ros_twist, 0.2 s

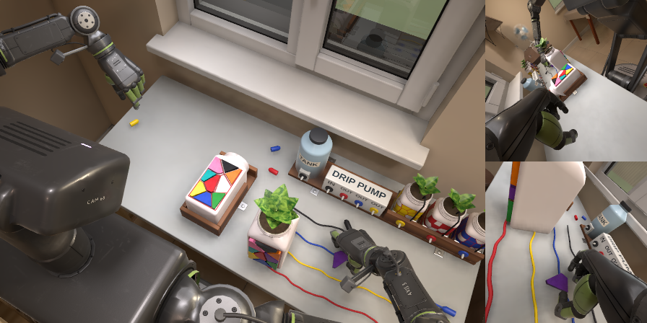R 386 -374 17, 0 1 -100, 61 79 0, 26, tips 16 18 106, 16 76 108, 6 43 74, -10 40 66, -22 39 60. L 443 300 224, 0 0 -100, 21 98 0, 22, tips 15 -21 124, 15 -73 126, 6 -44 74, -9 -40 66, -21 -39 59. Base. Camera -13 -288 1032, 45 24 -86, 46 -89 0

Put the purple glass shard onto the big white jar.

right_twist: {linear: {x: -0.008, y: 0.000, z: -0.025}, angular: {x: 0.00, y: 0.00, z: 0.00}}
right_gripper: {position: 0.026}
right_thumb: {thumb_x: 0.000, thumb_y: 0.000, thumb_z: 0.000}
right_index: {index_x: 0.000, index_y: 0.000, index_z: 0.000}
right_middle: {middle_x: 0.000, middle_y: 0.000, middle_z: 0.000}
right_ring: {ring_x: 0.000, ring_y: 0.000, ring_z: 0.000}
right_little: {little_x: 0.000, little_y: 0.000, little_z: 0.000}
left_twist: {linear: {x: 0.000, y: 0.000, z: 0.000}, angular: {x: 0.00, y: 0.00, z: 0.00}}
left_gripper: {position: 0.022}
left_thumb: {thumb_x: 0.000, thumb_y: 0.000, thumb_z: 0.000}
left_index: {index_x: 0.000, index_y: 0.000, index_z: 0.000}
left_middle: {middle_x: 0.000, middle_y: 0.000, middle_z: 0.000}
left_ring: {ring_x: 0.000, ring_y: 0.000, ring_z: 0.000}
left_little: {little_x: 0.000, little_y: 0.000, little_z: 0.000}
cmd_vel: {linear: {x: 0.000, y: 0.000}, angular: {z: 0.00}}
